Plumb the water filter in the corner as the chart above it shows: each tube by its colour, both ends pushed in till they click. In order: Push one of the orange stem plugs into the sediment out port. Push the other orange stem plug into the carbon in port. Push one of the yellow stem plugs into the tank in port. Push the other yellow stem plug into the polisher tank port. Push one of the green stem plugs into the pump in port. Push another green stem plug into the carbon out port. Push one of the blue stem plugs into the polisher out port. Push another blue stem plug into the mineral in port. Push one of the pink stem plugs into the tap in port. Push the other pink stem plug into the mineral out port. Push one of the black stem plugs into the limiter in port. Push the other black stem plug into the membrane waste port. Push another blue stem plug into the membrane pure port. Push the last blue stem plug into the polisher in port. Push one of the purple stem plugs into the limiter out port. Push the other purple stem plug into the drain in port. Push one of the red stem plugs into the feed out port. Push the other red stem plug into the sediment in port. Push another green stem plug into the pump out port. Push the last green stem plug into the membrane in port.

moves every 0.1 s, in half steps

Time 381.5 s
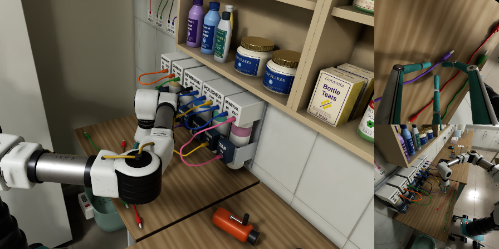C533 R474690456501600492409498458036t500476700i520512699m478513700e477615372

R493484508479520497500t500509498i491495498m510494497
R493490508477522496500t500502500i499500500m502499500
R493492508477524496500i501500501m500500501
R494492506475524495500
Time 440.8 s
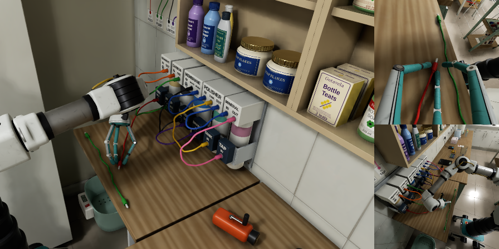C533 R444694473504577436401510506026t500477699i520512700m491508696e458601439

R500478504t500501500i499499500m477507506
R505472503
R511474502t500501500m482506504
R513480498
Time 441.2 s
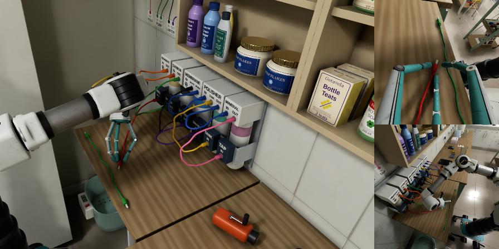C533 R445690473504577436401510506036t500478699i519511700m474514701e458599438

R510486499
R505492499m497500501
Rm502498500
Rm505498499
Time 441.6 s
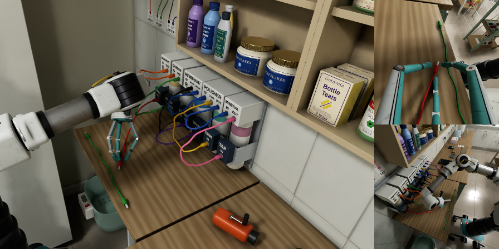C533 R446689473504577436401510506038t500478699i519511700m470514702e458598438

Rm510497498
Rm509497498
Rm507498499
hold
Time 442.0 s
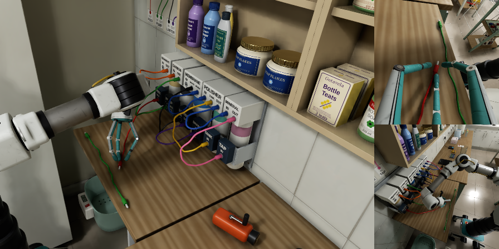C533 R446689473504577436401510506031t500478699i519511700m481511700e458598438

hold
hold
hold
R493508496500494500500
R488518493500490500500
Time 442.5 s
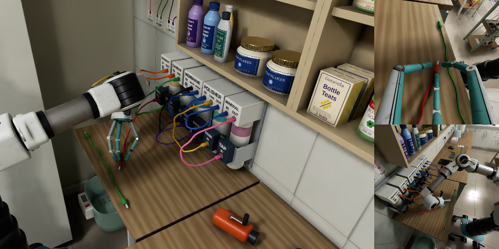C533 R446689473504577436401510506031t500478699i519511700m481511700e458598438

R483526490500484500500
R483528490500484500500
R486532492500486500500
R490534494t500502500i497499500m500500501
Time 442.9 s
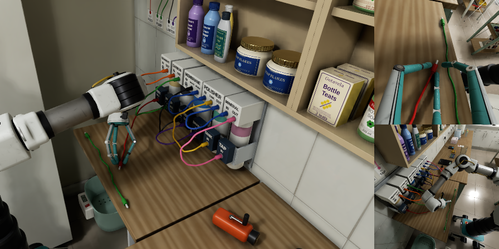C533 R444693472509577437401510498026t500478699i519511700m488508698e458599438

R494532494t500503499i495497498m500499500
R499526495498498499500t500511497i486492495m505496499
Rt500523492i473484488m515489494
R499516495t500535486i463479480m526481485
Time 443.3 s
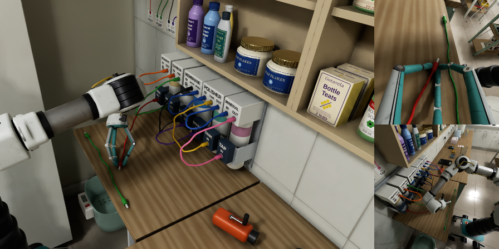C533 R444695472511577437401511496009t500481698i508504696m500504693e458601439

Rm526481484
Rt500533487i467481481
hold
hold
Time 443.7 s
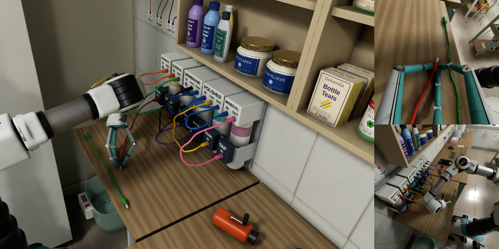C533 R445696471512577437401512496008t500483697i508503696m502504693e457601440

R494490499501498503500
R495464501501494503500
R491436511501484503500
R488412528499474502500t500528489i469483483m520481487
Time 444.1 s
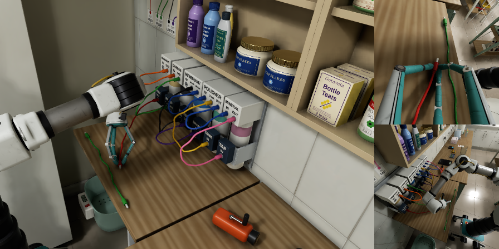C533 R445692472513577438401511493008t500484697i508504696m502506693e457598439

R481406549499464502500t500521493i477487489m513486493e458440529
R477408568499456502500
R474410577500452500500e433438549
R473414579498450499500e422430547
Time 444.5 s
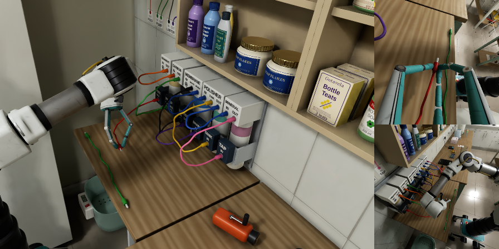C533 R443678481525577442405510472008t500484697i509505697m502506694e450589444

R474418577499448497500m514485492e423432541
R473424575501448498500e431440532
R475426571501448498500
R477428568501448498500
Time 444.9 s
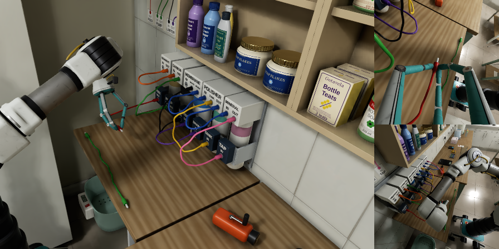C533 R440666494541577451416510446008t500484697i509505697m502506694e439578450

R478430566501448498500
R477432563501448498500
R477432563500448500500
R478432561500448500500
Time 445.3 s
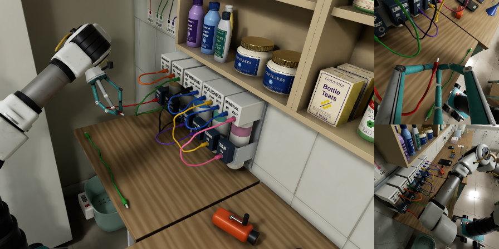C533 R438655505553577465435511425008t500484697i509505697m502506694e432572451

R478432561500448500500
R479434560501450498500
R481434561501448498500
R481434561501448498500
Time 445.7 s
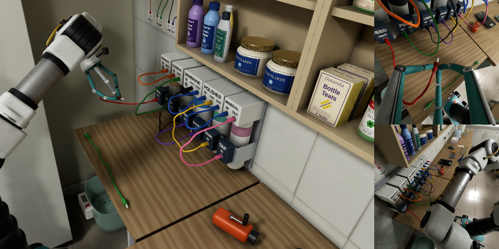C533 R436645516561577481458511410008t500484697i508505697m502506694e427566451

R487436559500448500500
R491438560500450500500
R500446556502452501500
R509454552503454499500
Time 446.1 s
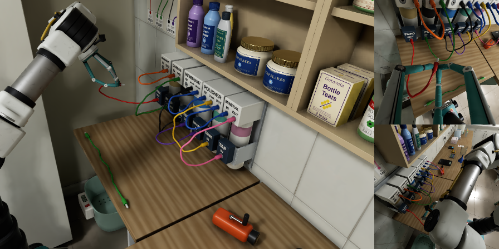C533 R435635526564577498484511402008t500484697i508505697m502506694e425561448

R518466545503458499500
R527474541501460498500e533504480
R537482540501464498500
R544488539500464500500
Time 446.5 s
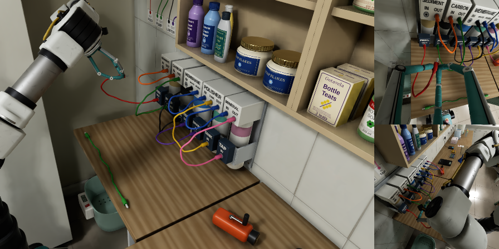C533 R439631534563577513506511401008t500484697i509505697m502506694e429561445

R552492537502466501500
R559494538502466501500
R565496540503466499500
R568498542501466498500
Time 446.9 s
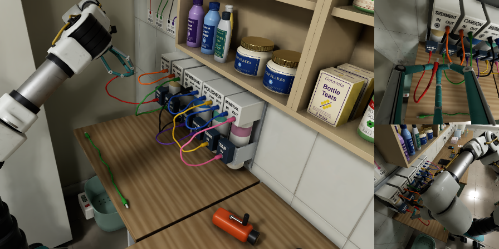C533 R448630541559577524524512404008t500484697i509505697m502506694e436563441

R572498544501464498500
R575498546500466500500
R580498549500468500500
R580498549500474500500m515486491
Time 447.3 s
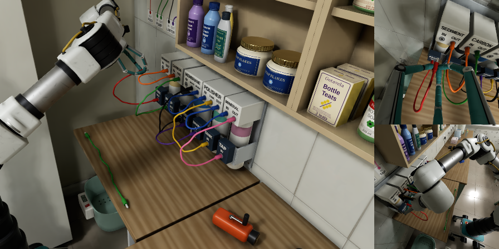C533 R460630549554577534542511410008t500484697i509505697m502506694e444568438

R573498546501482498500
R559498541
R540498530
R521498519t500522492i476486488m514485492
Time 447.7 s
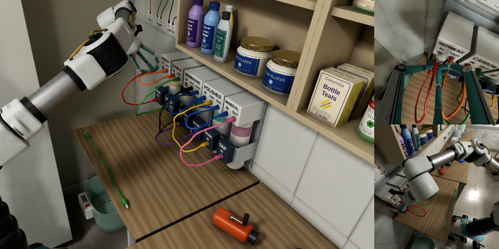C533 R470630556551577538548511413009t500484697i509505697m502506693e446573439

hold
R501498503
hold
hold
R497498501
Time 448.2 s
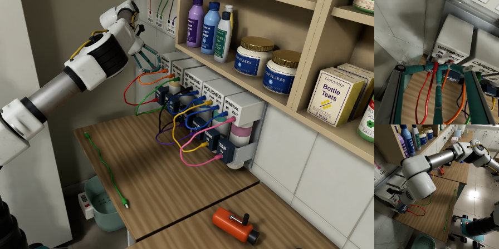C533 R472630557552576539549511413009t500484697i509505697m502506693e446574440

hold
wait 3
R500498504499506502500
R501498510499510502500
R505500512499512502500
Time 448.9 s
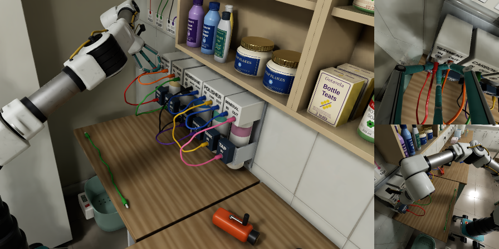C533 R472630557552577537546511412009t500484697i509505697m502506693e445574441

R506500513
R510498510
R509498508
R506498506501500498500
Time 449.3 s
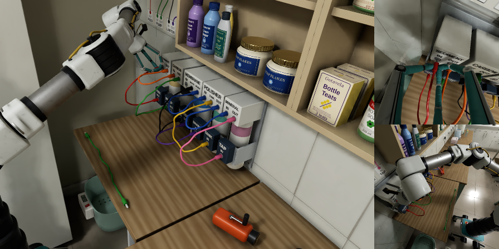C533 R474630559553577535543511411008t500485697i509505697m502506694e443575444

R502498504
Rt500526491i472484486m518482489
Rt500529489i468482483m522480486
Rt500532487i465479479m526478483
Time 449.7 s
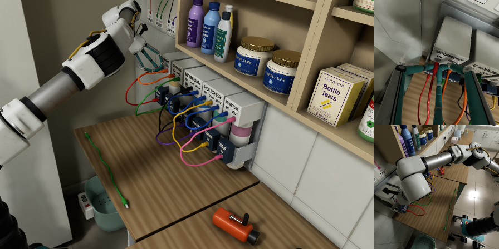C533 R474630559553577536544511411008t500486697i508505697m502507693e443576444

Rm526477483
Rt500531487
R502498504i464479479m525477483
R507498508
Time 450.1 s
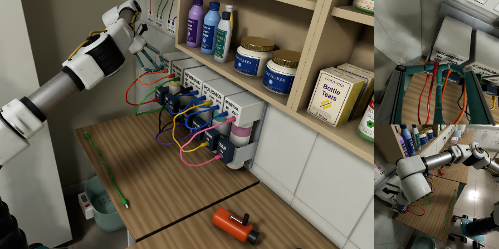C533 R474630559553577536544511411008t500486697i509505697m503507693e443576444

R512498511
R517498514
R520498514
R523498516
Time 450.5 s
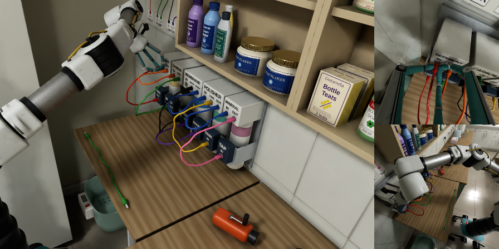C533 R476630560553577536544511411008t500486697i508506697m502507693e443577445

R526500515
R526500515
R516500509
R506500501
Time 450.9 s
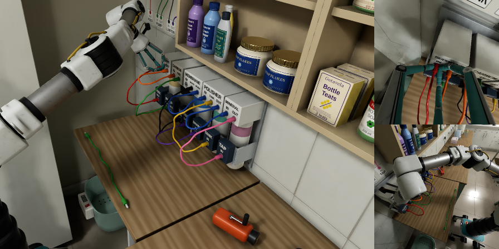C533 R477629561553577536544511411008t500486697i507507697m501507694e442578446

R499500497
R494500494
R491500495
hold
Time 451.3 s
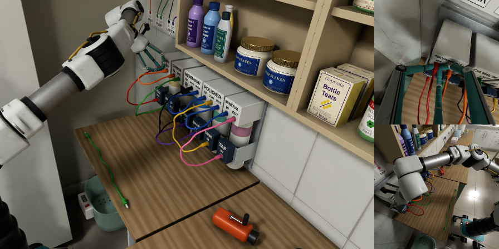C533 R476630561553577536544512411008t500486697i508506697m502507693e443577445

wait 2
Rt500524490i472484485m519483488
Rt500508497i490494496m507494497
Rt500499500i500501500m499500500
Rt500499500i501501500m499501500
Rt500499500i500501500m498501500
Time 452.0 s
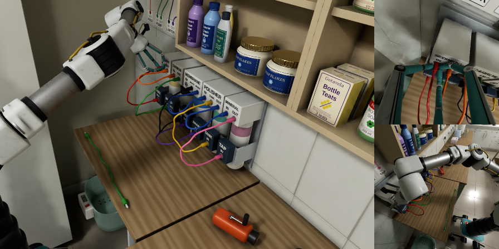C533 R476630560553577536544511411013t500483698i512507698m502508694e443577445

R496496500t500499499i500501499m497500500
Rt500499499i501501499m497500500
Rt500499500
hold
R494496499t500501500
R490494497t500503500
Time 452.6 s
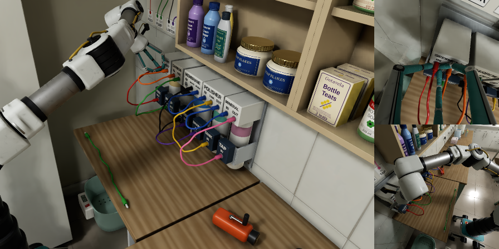C533 R476630560553577536544511411016t500482697i512508697m499509694e443576445

R477480487
R461466475500498500500
R434454458496488502500t500502500
R414454441493478505500t500499501i503502501m492502503
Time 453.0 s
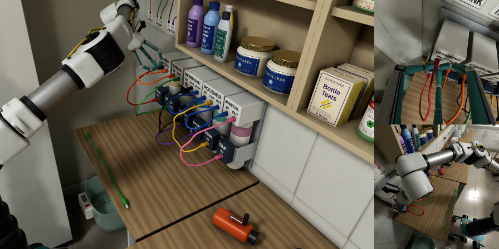C533 R471626557553577537545511411013t500484697i513508697m499509694e443573442

R401462431487466506500t500496502i504502502m488502504
R401474427486460508500t500496501i504502502m488502504e535472430
R408494431486454508500t500497501i503501501m492501503e541486433
R418514434486452508500t500498501m495500502
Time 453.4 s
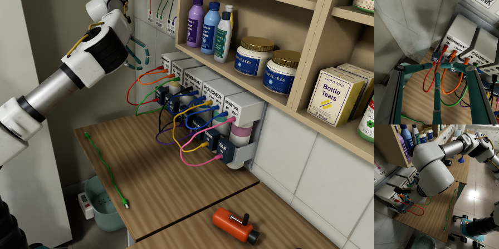C533 R456621547542581541561508421026t500480699i517510699m485511699e448567431

R427538439486450508500m497500501
R435554444489450507500m498500500
R441564445492450507500
R445566447493450508500
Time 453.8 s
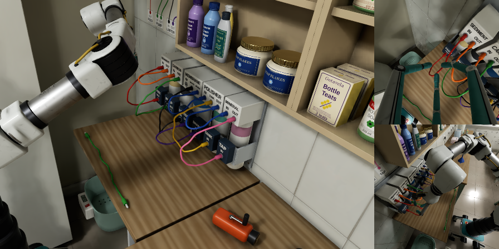C533 R444629538527585546580506440029t500479700i518510699m482511699e456571422

R447568448494448506500
R447568451496448507500
R447570451497448505500
R447570451500450504500
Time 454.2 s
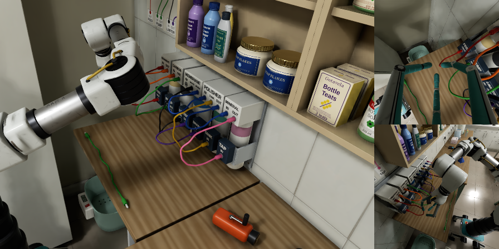C533 R435640530511586549593508465029t500479700i518510699m482511699e464580414

R448570449501450505500
R447570451502450504500
R447572448504448505500e537576452
R446572450507448504500e533576450
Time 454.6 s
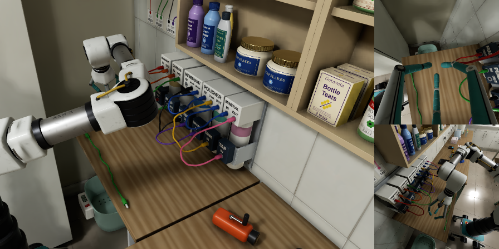C533 R426651523496586551599510491029t500479700i518510699m482511699e471591407

R445574447509450505500
R443578446510450503500
R438582443511450504500
R435588444512450503500
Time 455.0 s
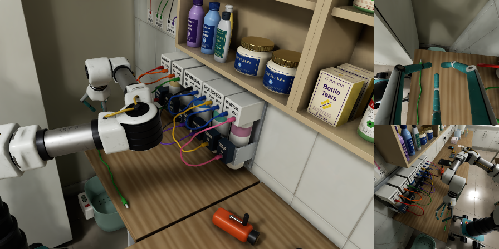C533 R417663514480583552597511519029t500479700i518510699m482511699e475603399

R438596455514452504500
R441602471514456504500
R452594491511468504500e501588491
R465578508508480502500e497566505
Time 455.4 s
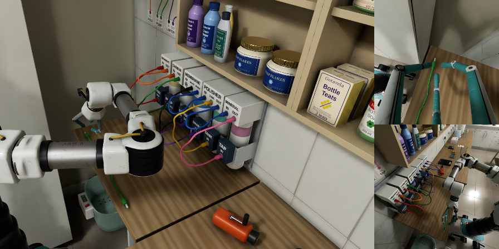C533 R407679509466578552590511543029t500479700i518510699m482511699e477619395

R479550513504490500500e497536510
R488530509
R493512505500498500500
hold
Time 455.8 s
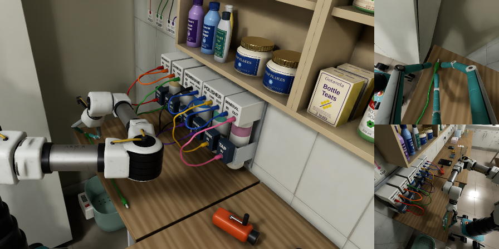C533 R404685510463577552588510547029t500479700i518510699m482511699e476623397

hold
R497500501
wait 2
R497498501
R496500502
R497512510
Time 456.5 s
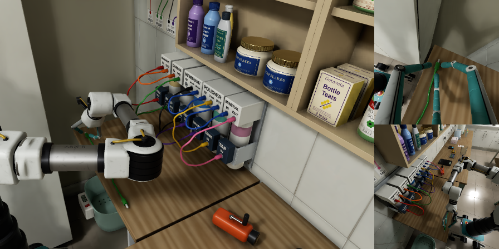C533 R404686510463577551587510547029t500479700i518510699m482511699e476623397

R496526519500498500500
R496540528
R495548529500496500500
R496548523
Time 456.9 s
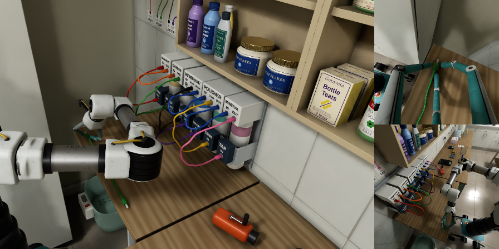C533 R404691514462577551587511548029t500479700i518510699m482511699e475627400

R495542516t500502499i499499500m502499500
R496536507t500506498i495497499m502498500
R495530504t500512496i486492495m505495499
Rt500524492i472484488m515489494
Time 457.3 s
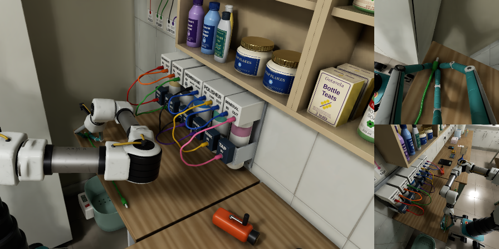C533 R404695515462577551586510549012t500482698i511506697m498505693e475630402

Rt500535485i464479479m525481485
Rt500533486i468481481
Rt500533487i467481481m524480485
hold
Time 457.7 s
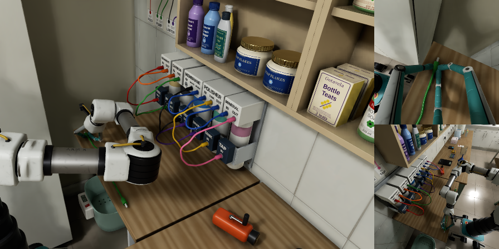C533 R403695515461577551586511549008t500484697i507505696m501506693e475630402

hold
R499492502499502497500
R502468501498506499500
R513448501497516501500
R529434498497524505500t500528489i470482483m520479487e511452474
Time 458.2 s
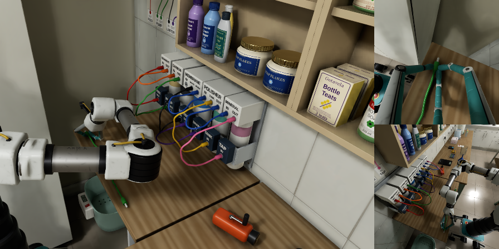C533 R404693516462577551588512547008t500485697i507506696m501507693e475628402

R557444498496534507500t500521493i478486489m512484492
R582460499495542509500
R595472499496546511500
R599478497496548511500
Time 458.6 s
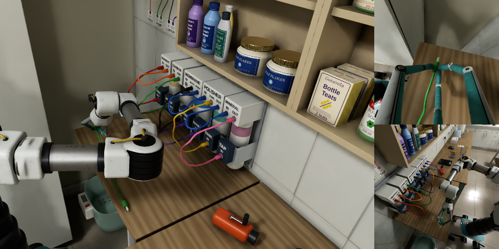C533 R416685516470577556595517528008t500484698i507505696m500506693e477622395

R594478489497548512500
R586478483497548512500
R574474471497548512500
R564470461499548513500
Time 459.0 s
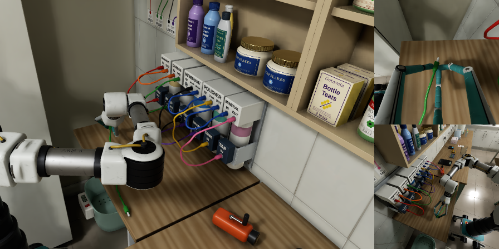C533 R431682513480576562597524502008t500485698i507505696m500506693e477620386

R556466451500548512500
R549464443500548512500e498470420
R544462440500548512500e495470421
R542462443502548513500t500524492i476485488m515482491e492474426
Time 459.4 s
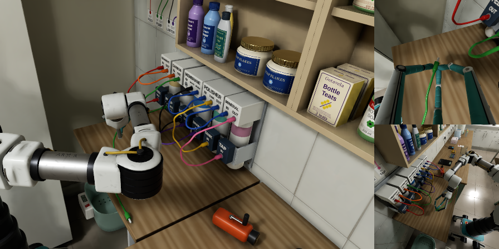C533 R441677505492575566592531477008t500485698i507505696m500506693e477615375

R540466454502546513500e492482438
R541472468503544511500e494486455
R538478487503540511500t500522492i478486489m513483492e496490475
R537482500502536508500
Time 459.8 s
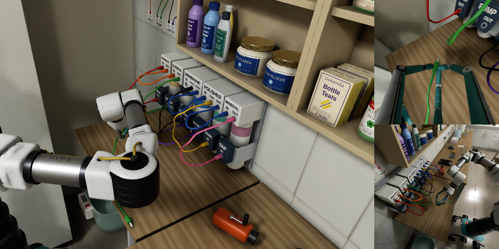C533 R448672499503573568582537456008t500485698i507505697m500506694e476612367

R536486514502534508500
R537492524503532506500
R538496534505532507500
R541498542506532506500
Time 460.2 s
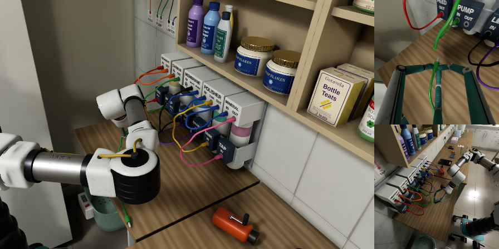C533 R455671502512572568571542443008t500485698i507505697m500506694e476612370

R542496547506534506500
R543496553506534506500
R547498555506534506500e504502549
R549498558506532506500e502502557
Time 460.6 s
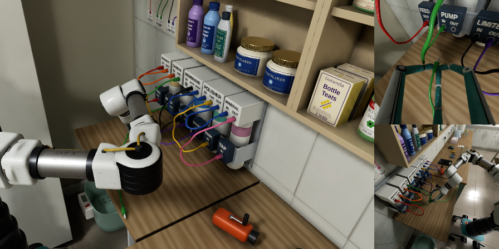C533 R463670510521571567558546433008t500485698i507505697m500506694e477613377

R555498561507532504500t500524491i477486488m515485492e501502558
R557498565507532504500
R560498569507530504500
R560498569505524503500
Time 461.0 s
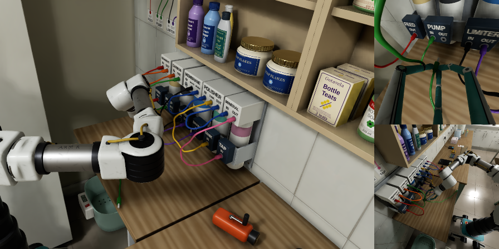C533 R473670519531569565545550426008t500485698i507506697m500507694e477613387

R555498561504516500500
R546498552
R533498535
R519496520
